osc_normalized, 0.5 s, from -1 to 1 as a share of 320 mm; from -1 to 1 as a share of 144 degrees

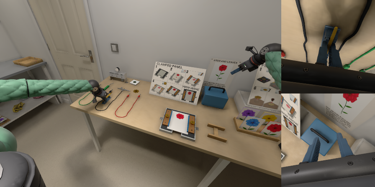R 1097 -228 308, 47 38 -80, 77 -62 16, 40. L 739 657 28, 44 3 -90, -7 100 0, 6. Base. Head 25 35. Camera 144 42 660, 74 34 -58, 42 -91 0

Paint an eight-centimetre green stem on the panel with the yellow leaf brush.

[0.000, 0.000, 0.000, 0.000, 0.000, 0.000, 0.27, 0.022, -0.021, 0.149, -0.021, 0.013, 0.027, 1.00, 0.000, 0.000, 0.000, 0.000, 0.000]
